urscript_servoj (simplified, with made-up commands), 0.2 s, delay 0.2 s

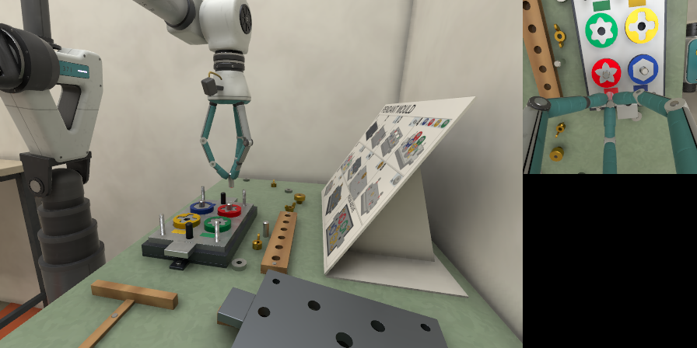R joints 115 36 -101 118 103 -83 -64, 532 -71 932, 0 1 -100, -81 59 0, 7, tips 0 -9 198, 9 5 199, -9 5 198. Torso joints 269. Base. Camera 700 -579 1066, -19 95 -24, 98 20 2
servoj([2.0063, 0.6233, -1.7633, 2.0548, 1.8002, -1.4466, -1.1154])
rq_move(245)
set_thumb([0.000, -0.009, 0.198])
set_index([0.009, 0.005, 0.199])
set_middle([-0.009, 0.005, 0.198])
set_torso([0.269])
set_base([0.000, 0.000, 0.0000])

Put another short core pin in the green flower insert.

servoj([2.0240, 0.8148, -1.8005, 2.1004, 1.7806, -1.4769, -1.2593])
rq_move(255)
set_thumb([0.000, 0.003, 0.194])
set_index([-0.007, -0.005, 0.192])
set_middle([0.007, -0.004, 0.192])
set_base([0.000, 0.000, -0.0002])
